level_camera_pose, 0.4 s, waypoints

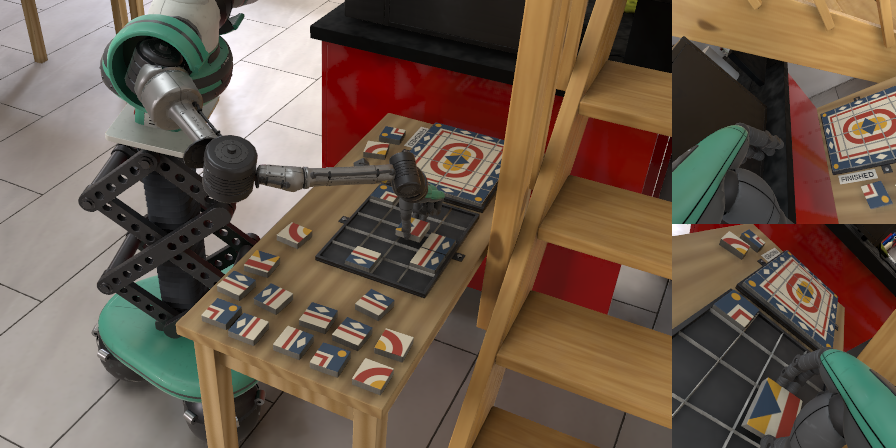R 173 1033 1393, 0 100 0, 47 0 88, 51, tips 15 13 124, 24 79 125, 7 79 126, -10 43 56, -22 42 51. L 141 699 1894, 0 100 0, -99 0 15, 96, tips 15 12 123, 21 -106 124, 4 -106 125, -13 -107 122, -28 -104 102. Camera 1081, 0 60 80, 100 -1 0
R543758598500600500547500588051t500500500i500500500m500500500r500500500l500500500 L535675724500600500401500515096t500500500i500500500m500500500r500500500l500500500

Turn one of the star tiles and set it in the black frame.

R543758598501600500547500588035t501520497i499490499m500489498l501499500
